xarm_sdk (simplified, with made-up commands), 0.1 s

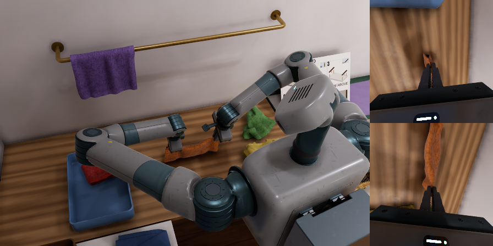R 565 -64 918, 36 -6 -93, 91 -16 37, 6. L 601 143 917, 36 -6 -93, 91 -17 37, 5. Base. Camera -296 489 2099, 62 -29 -73, -42 -91 0
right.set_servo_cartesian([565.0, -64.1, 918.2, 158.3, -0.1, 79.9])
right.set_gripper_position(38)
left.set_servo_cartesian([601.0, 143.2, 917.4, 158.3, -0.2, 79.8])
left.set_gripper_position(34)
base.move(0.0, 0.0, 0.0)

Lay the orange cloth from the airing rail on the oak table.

right.set_servo_cartesian([545.0, -60.7, 900.1, 155.5, 0.1, 79.9])
right.set_gripper_position(31)
left.set_servo_cartesian([582.0, 146.5, 899.3, 155.6, 0.0, 79.8])
left.set_gripper_position(30)
